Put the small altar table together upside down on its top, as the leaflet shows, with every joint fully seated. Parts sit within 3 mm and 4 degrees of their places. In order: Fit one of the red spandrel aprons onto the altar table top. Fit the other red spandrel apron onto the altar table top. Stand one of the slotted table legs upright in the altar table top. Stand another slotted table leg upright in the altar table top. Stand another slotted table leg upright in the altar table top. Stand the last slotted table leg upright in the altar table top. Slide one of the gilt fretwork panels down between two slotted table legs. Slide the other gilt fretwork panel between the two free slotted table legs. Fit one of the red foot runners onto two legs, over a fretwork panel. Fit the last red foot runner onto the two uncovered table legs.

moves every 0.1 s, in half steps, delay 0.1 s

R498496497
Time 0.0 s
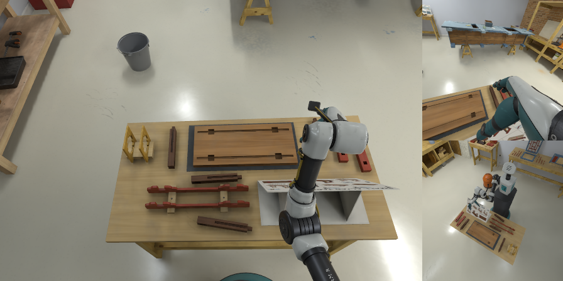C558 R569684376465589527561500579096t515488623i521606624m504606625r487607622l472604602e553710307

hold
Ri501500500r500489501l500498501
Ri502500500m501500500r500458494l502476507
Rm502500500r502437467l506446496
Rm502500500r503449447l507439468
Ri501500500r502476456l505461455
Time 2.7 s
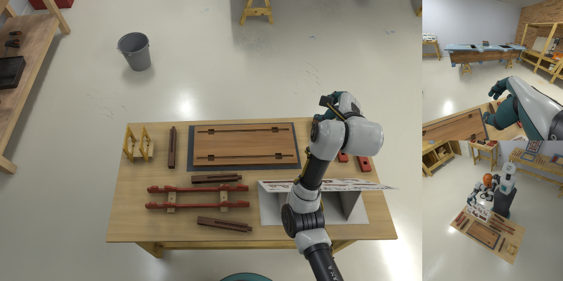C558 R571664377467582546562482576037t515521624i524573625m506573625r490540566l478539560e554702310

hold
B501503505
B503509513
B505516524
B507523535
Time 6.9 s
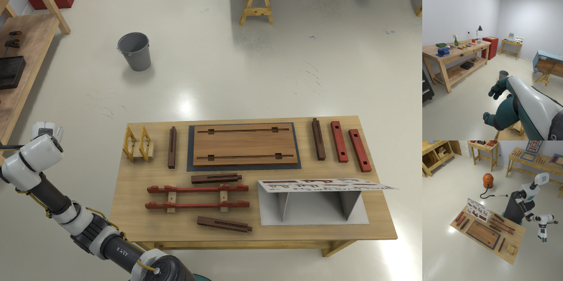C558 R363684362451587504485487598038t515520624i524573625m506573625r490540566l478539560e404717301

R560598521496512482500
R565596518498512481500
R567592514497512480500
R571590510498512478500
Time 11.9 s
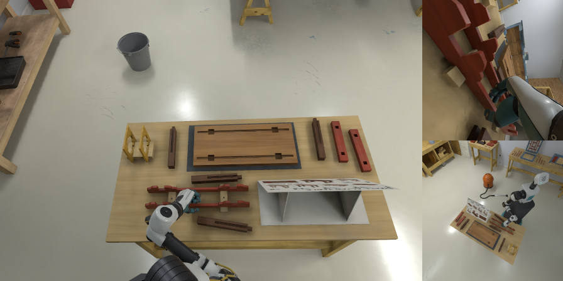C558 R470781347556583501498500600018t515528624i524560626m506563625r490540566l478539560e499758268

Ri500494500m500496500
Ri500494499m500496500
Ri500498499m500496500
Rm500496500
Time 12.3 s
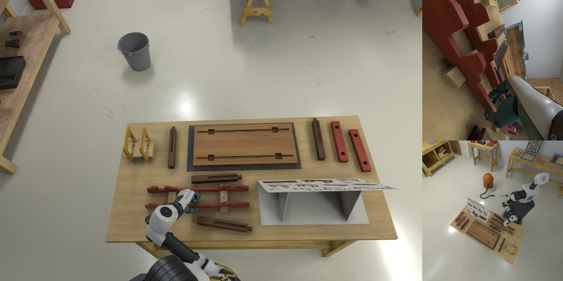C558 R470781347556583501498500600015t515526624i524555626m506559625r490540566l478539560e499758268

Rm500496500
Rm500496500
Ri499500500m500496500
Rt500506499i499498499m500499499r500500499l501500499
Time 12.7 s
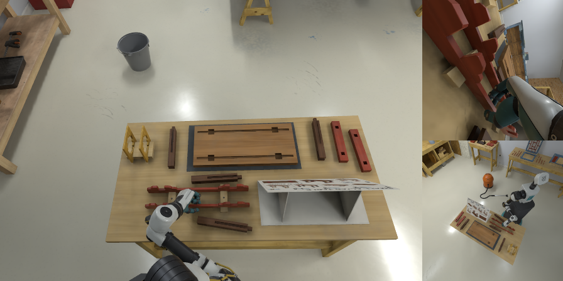C558 R470781347556583501498500600013t515526624i524555625m506554625r490540566l478539560e499758268

Rt501513497i499495498m500497497r500500497l501500497
Rt501519495i498491497m500494496
Rt501517495i498491497m500493496r500500497l501500497
Rt501516495i498490496m499492496r500500497l501500497
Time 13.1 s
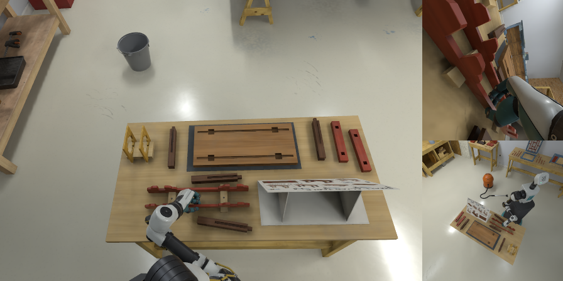C558 R470782347556583501498500600006t515533623i523554625m506553624r490540564l479539557e499758268

Ri498490496m499491496
Rr500500497l500500498
Rt502516495r500500497l500500498
hold
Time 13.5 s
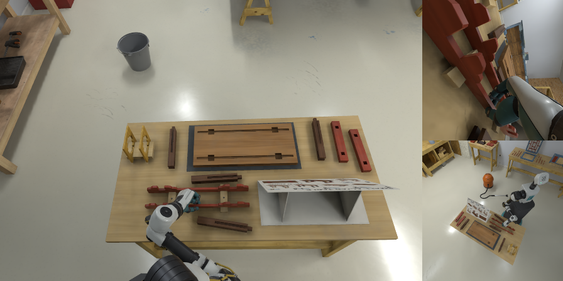C558 R470781347556583501498500600005t515533623i523553625m507552625r490540560l479539554e499758268

Rr500501498l500501498
hold
Rl501499501
Rr500500499
hold
Rl501499501
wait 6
R499484498
R499470498
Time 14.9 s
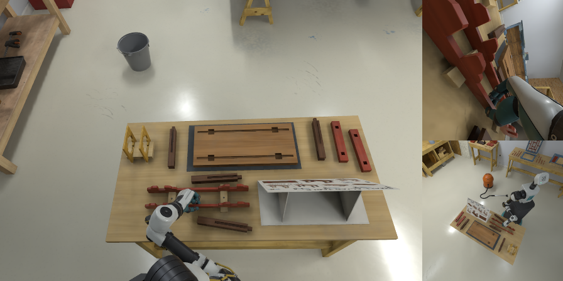C558 R470781347556583501498500600005t515533623i523553625m507552625r490540558l480538554e499758268

R498464497
R497466492
R496466482
R495464474
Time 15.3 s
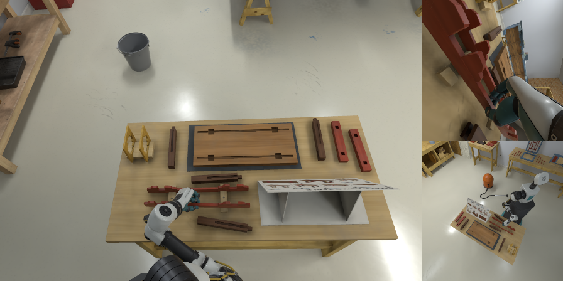C558 R470775346556583501498500600005t516533623i523553625m507552625r490540558l480538554e499758270

R493458475503498500500
R490452485506494501500
R484438505509490498500
R474428525510486497500
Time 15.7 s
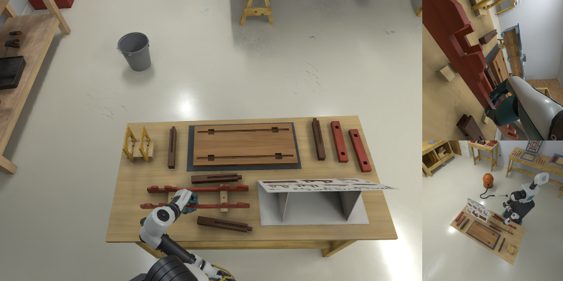C558 R469768343556583504496498600005t516533623i523553625m507552625r490540558l480538554e497759267

R467428554512484496500
R462430578512482496500
R465432591511484494500
R468430594511486494500
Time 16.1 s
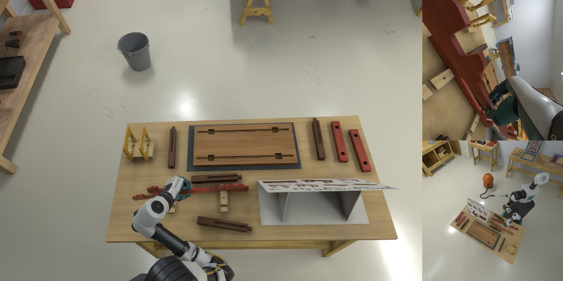C558 R463754354556581517485490598005t516533623i523553625m507552625r490540558l480538554e491759278

R474424589512488493500
R478418586512490493500
R485412581511492494500
R489408580511492494500
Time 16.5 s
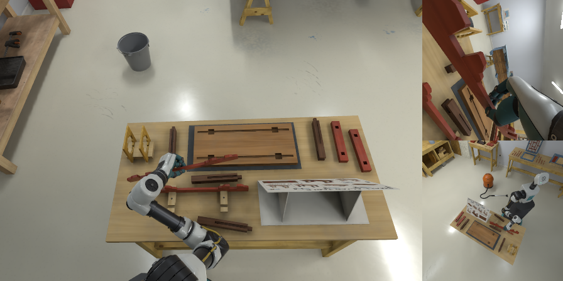C558 R458740373559577526477485596005t516533623i523553625m507552625r490540558l480538554e487754298

R498410578511494494500
R505410580509496493500
R513416584507500492500
R519422589504502492500
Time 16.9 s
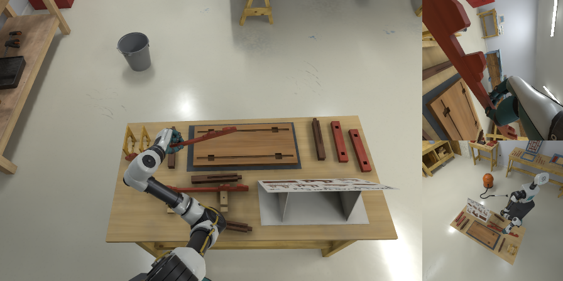C558 R459721392562572533473480594005t516533623i523553625m507552625r490540558l480538554e485742320

R530432593501504492500
R540440596498506491500
R550450596495510494500
R560456593495510497500
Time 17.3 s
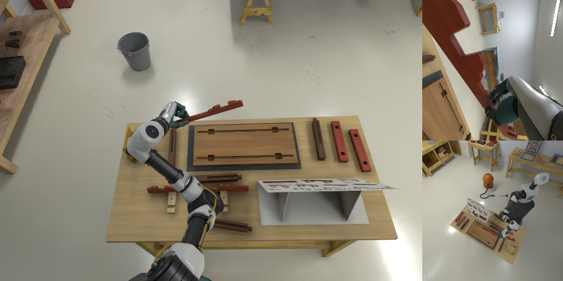C558 R466710408566569529476483595005t516533623i523553625m507552625r490540558l480538554e483733329

R571462589493510498500
R580464582493510501500
R588466573491512505500
R598468566491512507500
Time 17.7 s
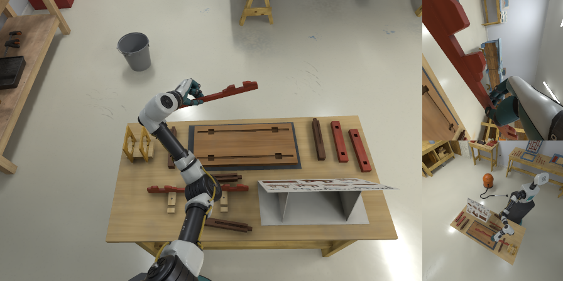C558 R480704426568570520483489598005t516533623i523553625m507552625r490540558l480538554e482721337

R606476557490512510500
R611484547490512510500
R611506534490510513500
R608528527491510515500
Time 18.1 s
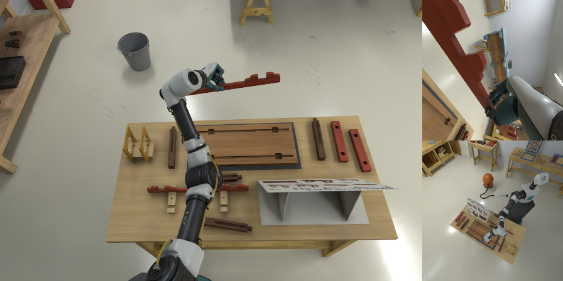C558 R500700436564576508492496600005t516533623i523553625m507552625r490540558l480538554e484708343

R594560515494508515500
R573586509496506514500
R544604501498504507500
R522612495500502503500
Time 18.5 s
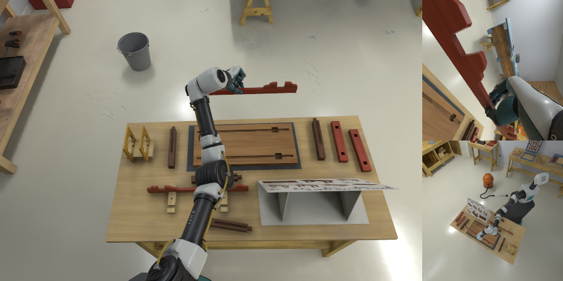C558 R517714440557582501498500600005t516533623i523553625m507552625r490540558l480538554e492703342

R507618492
R504618492501500502500
R504620492
R505618491
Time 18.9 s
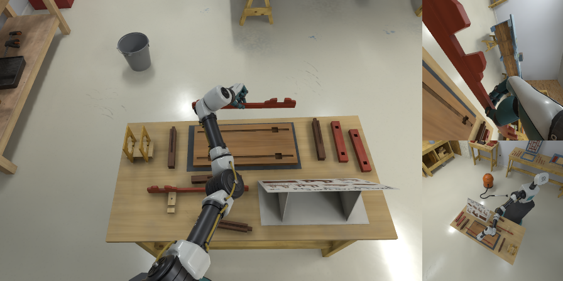C558 R519737440556583501498500600005t516533623i523553625m507552625r490540558l480538554e499711337

R504614489
R504606489500500500500
R503592490
R500576490
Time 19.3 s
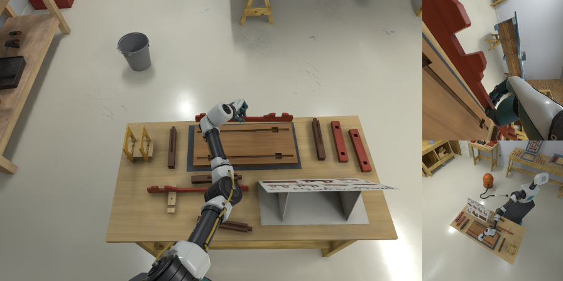C558 R520762438556583501498500600005t516533623i523553625m507552625r490540558l480538554e496720333

R497554492
R498538494
R499518496
hold
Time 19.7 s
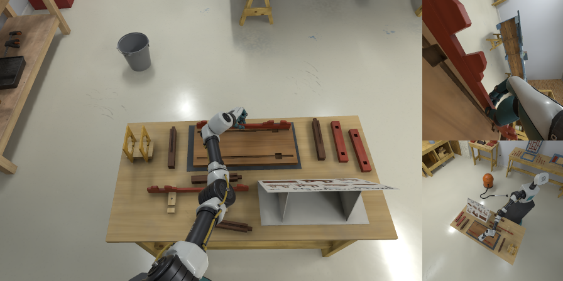C558 R520772438556583501498500600005t516533623i523553625m507552625r490540558l480538554e492723333

R501494494
hold
hold
hold
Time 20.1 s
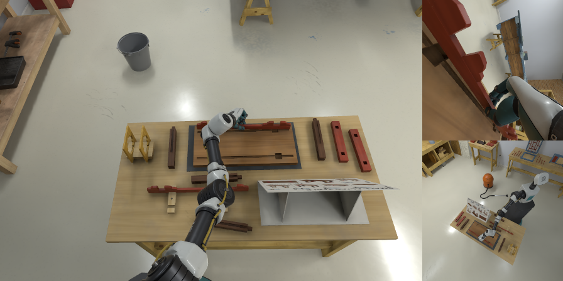C558 R520772438556583501498500600005t516533623i523553625m507552625r490540558l480538554e492723333

hold
hold
hold
R501492492
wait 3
R499498496494498502500
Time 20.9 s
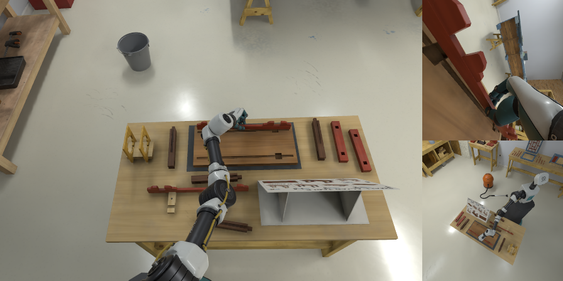C558 R520771438556583501498500600005t516533623i523553625m507552625r490540558l480538554e493723333

R500502497488496501500
R499506498487494503500
R498508497491496502500
R498502494496498501500
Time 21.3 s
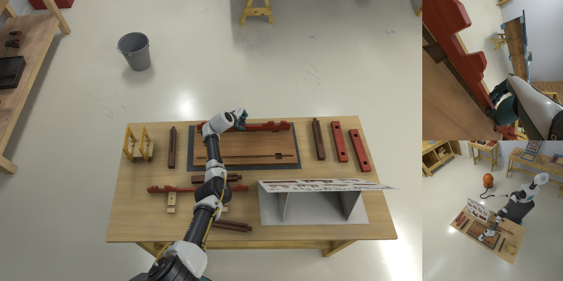C558 R520773438555584497496507600005t516533623i523553625m507552625r490540558l480538554e487720336

hold
R499494493
hold
hold
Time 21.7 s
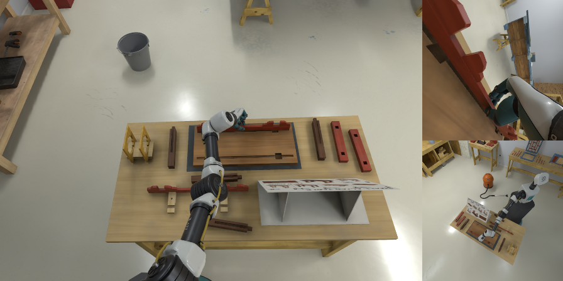C558 R520774438555584496495508600005t516533623i523553625m507552625r490540558l480538554e487719337

hold
hold
hold
R498494491
hold
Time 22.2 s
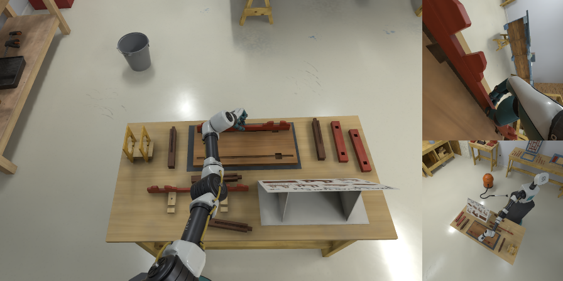C558 R520774438555584496495508600005t516533623i523553625m507552625r490540558l480538554e486719337

hold
hold
hold
R501496494
R501498494
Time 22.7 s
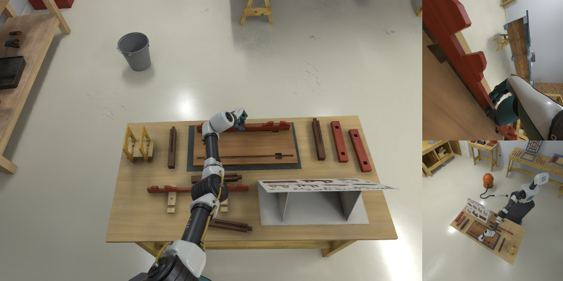C558 R520774438555584496495508600005t516533623i523553625m507552625r490540558l480538554e487720337

R498500494
R498502494
R499504493
R499504493
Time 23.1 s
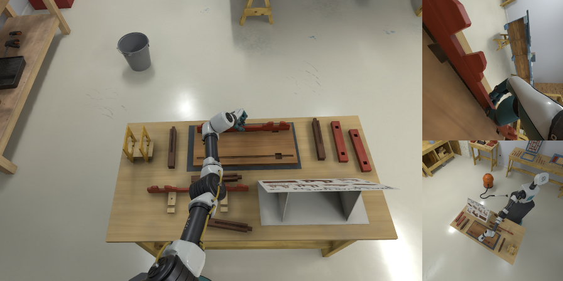C558 R520776438555584496495508600005t516533623i523553625m507552625r490540558l480538554e485719337

R498504491502500499500
R498502491502498496500
hold
hold
